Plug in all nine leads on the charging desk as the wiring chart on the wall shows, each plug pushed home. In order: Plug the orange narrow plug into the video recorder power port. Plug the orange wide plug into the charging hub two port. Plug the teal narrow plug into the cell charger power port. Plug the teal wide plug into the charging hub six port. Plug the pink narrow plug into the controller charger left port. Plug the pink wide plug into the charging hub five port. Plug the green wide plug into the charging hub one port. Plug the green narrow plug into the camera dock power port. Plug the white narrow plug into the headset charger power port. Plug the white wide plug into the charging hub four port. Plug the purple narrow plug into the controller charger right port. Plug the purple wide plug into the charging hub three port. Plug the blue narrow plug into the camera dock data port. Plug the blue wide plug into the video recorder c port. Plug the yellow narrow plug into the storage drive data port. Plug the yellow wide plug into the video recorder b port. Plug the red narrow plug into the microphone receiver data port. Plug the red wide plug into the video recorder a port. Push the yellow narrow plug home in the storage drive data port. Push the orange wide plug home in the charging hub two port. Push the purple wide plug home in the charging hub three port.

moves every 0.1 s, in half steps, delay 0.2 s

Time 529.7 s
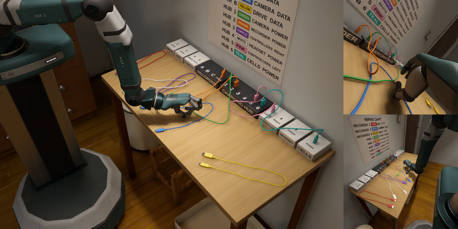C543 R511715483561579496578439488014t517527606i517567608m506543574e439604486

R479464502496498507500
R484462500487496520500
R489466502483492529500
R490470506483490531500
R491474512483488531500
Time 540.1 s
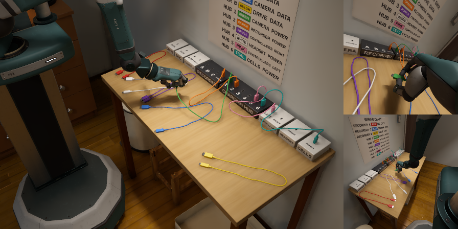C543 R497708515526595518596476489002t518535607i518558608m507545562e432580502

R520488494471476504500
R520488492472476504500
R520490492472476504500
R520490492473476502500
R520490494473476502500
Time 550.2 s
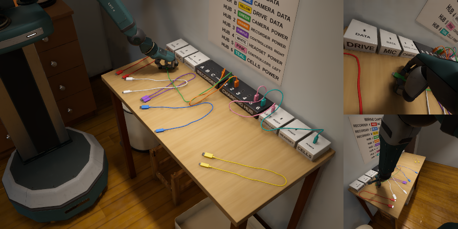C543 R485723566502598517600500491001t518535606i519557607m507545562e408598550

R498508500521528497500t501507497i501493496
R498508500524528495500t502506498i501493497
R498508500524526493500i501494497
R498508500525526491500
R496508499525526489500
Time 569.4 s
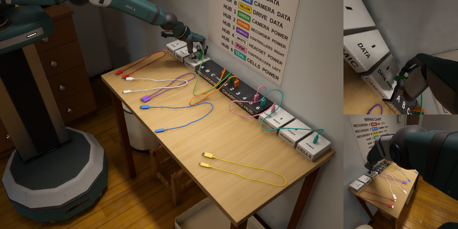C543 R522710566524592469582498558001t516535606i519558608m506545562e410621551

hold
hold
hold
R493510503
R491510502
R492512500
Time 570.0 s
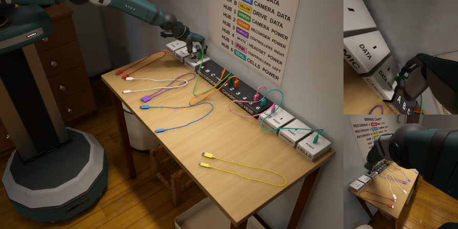C543 R522710567525592469581498558001t515535606i519558608m506545562e410621551

R494516501
R494518501
R492520498
R492524498
R492526498
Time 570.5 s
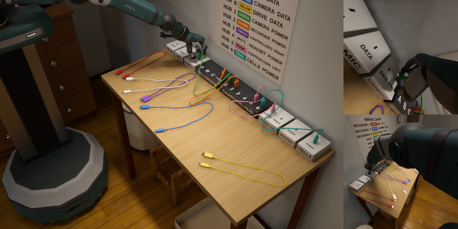C543 R522710567525592469581497558002t515535606i519559608m506545561e410621551

R494526499
R494524499
hold
R492524498499500504500
hold
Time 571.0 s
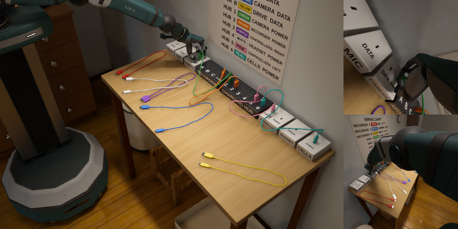C543 R522711567525592469581497558002t515535606i519559608m506545561e410622551

hold
hold
R496512499
R498502500
R500500500
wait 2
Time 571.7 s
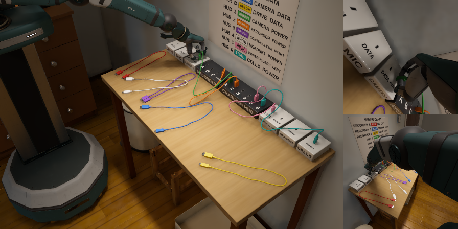C543 R522711567524592469581498558002t516535606i519559608m506545561e410622551

R498500502t504513493i502486492
R497498505t503509495i501491494m500499504
R494494509500498500500t502501499i500499498m500498507
R491488512t502494500i500505499m500499511
R489472514500498500500t501493501i499506499m500500510
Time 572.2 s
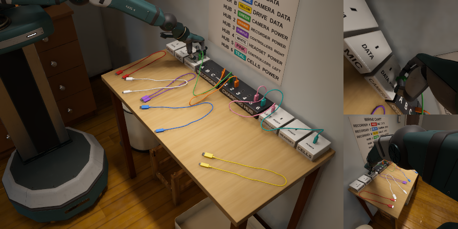C543 R522711567524592469581498558001t516535606i518559609m506544563e410620552

R491458512500498500500i499506500m500500503
R494444509t500497500m500500503
R491436502m500500502
R468436480500502502500
R438446459502506502500i500499500
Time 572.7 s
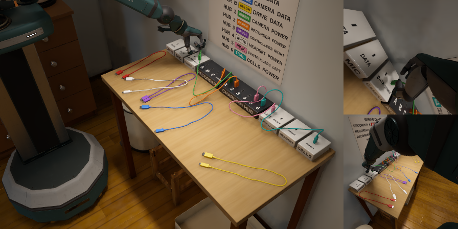C543 R519701570525592470580498560010t517529606i517565607m506543573e409606553

R416470446502508502500
R408496446502508502500
R400510461
R395514482t500501500
R392512506501498504500
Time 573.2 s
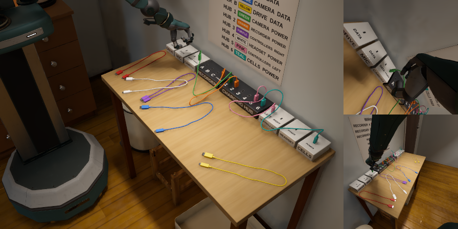C543 R501693559522593469583498555011t518528606i518565608m506543574e403580548

R394512525501494504500
R396514534502492502500
R395514536502492502500
R395512537501490504500
R397512538499488504500
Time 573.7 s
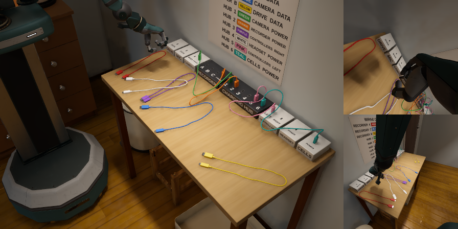C543 R472696564523593471581498559010t518529606i518565608m506543574e395568552

R397512538500488502500
R396512540502488502500
R396512540502486502500
R396512540502486502500
R395512539502484502500
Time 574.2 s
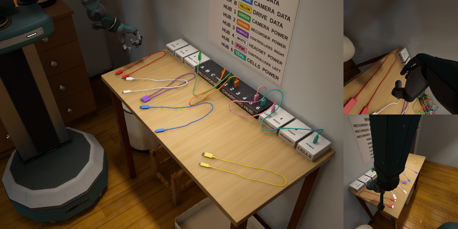C543 R445698573524594474574499567010t518529606i518565608m506543574e389563559

R403510537500484502500
R439506525500488502500
hold
R497502503
hold
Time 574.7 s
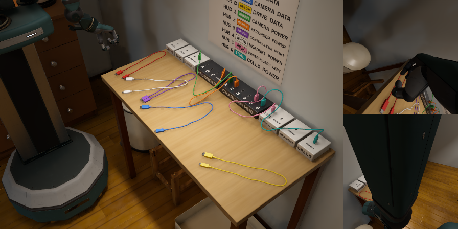C543 R423701581526594477565500576010t518529606i518565608m506543574e386562566

hold
hold
B502500500
B507500500
B515500500
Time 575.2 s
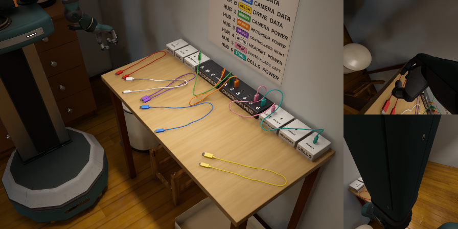C543 R423701581526594477565500576010t518529606i518565608m506543574e386562566

B523500500
B531500499
B539500499
B545500499
B551500500
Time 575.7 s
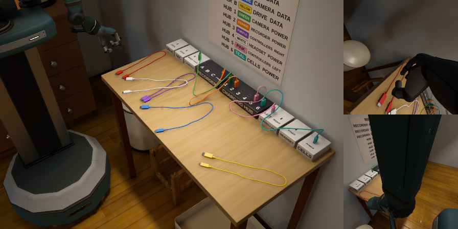C543 R429701572526594477565500576010t518529606i518565608m506543574e394562554

B557500499
B562500499
B566500499
B568500500
B571500500
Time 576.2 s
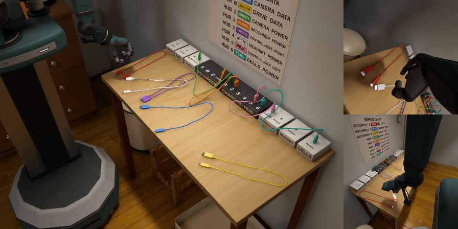C543 R446701547526594477566500576010t518529606i518565608m506543574e411562529

B572500499
B572500499
B572500499
B570500499
B568500499
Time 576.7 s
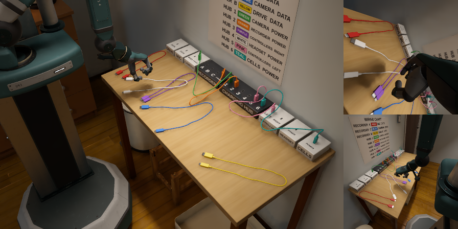C543 R468701516526594477566500575010t518529606i518565608m506543574e433562497

B564500500
B560500500
B555500499
B549500499
B543500500
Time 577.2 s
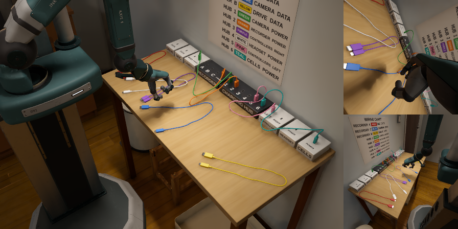C543 R487701487526594477566500575010t518529606i518565608m506543574e452562469

B536500500
B528500500
B520500500
B513500500
B505500501
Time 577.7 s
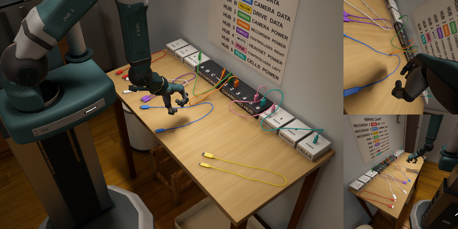C543 R498701470526594477566500575010t518529606i518565608m506543574e461562454

B500500508
B499500520
B500500534
R500500500 B500500546
B500500557
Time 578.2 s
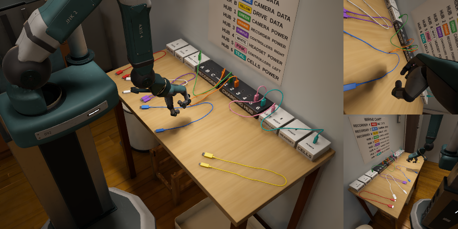C543 R498701472527594478563500578010t518529606i518565608m506543574e461562457

B500500565
B500500571
R500500500 B500500575
B500500577
B500500576
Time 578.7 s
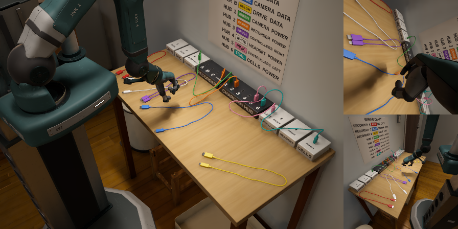C543 R488701495531594485544500590010t518529606i518565608m506543574e455562472

B500500572
B500500565
B500500557
B500500547
B500500536
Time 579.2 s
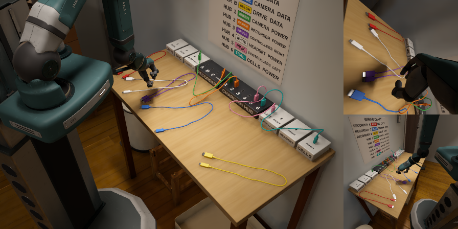C543 R470701518534594493519500598010t518529606i518565608m506543574e444562487

B500500523
hold
R501500499
hold
hold
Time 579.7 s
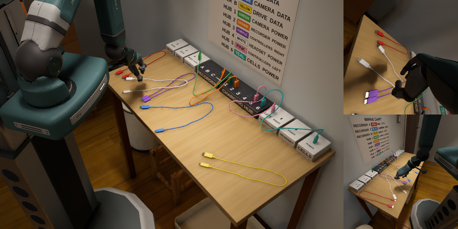C543 R462701525534594497509500600010t518529606i518565608m506543574e441562490

hold
R463512495500492500500
R428526492500484500500
R420536491500482500500
R432542493500484500500
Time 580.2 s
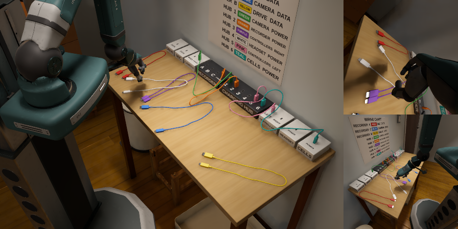C543 R457703524534594498505500600010t518529606i518565608m506543574e438564494

R458546495500490500500
R482542498
R494524500
R499508501
hold
